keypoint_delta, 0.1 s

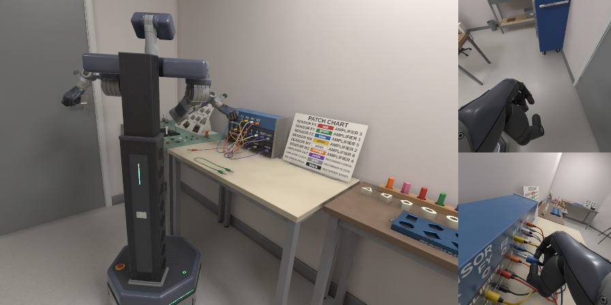R 61 301 1638, 46 88 9, 64 -26 -72, 1, tips 18 35 106, 18 58 107, 7 45 62, -10 43 55, -22 42 51. L -980 248 1552, -26 90 35, 53 -17 83, 11, tips 17 -28 107, 17 -66 107, 6 -43 74, -10 -41 66, -22 -39 59. Base. Camera 496, 2 30 95, 100 -6 0

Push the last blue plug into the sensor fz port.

R509503508504498497498500504t503515492i503486492m500500500r499500500l500500500 L500500500t500500500i500500500m500500501r500500499l500501500 B500500500
